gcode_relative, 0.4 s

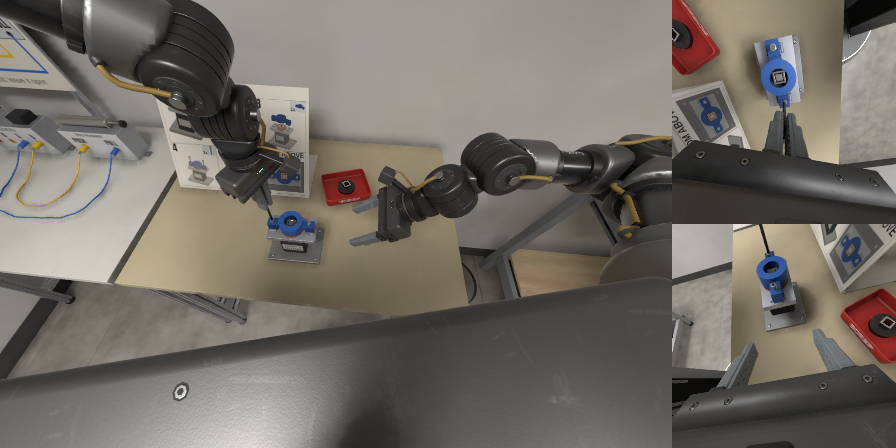R 389 -100 993, 18 71 -68, 97 -25 0, 78. L 439 96 1053, 0 0 -100, -79 62 0, 5. Base. Head -8 59. Camera 118 -10 1466, 51 -7 -86, -15 -99 0

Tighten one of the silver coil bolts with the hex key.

T2 G91 G1 X0.6 Y-0.2 Z8.5 A0.0 B0.1 C19.7 S0.0
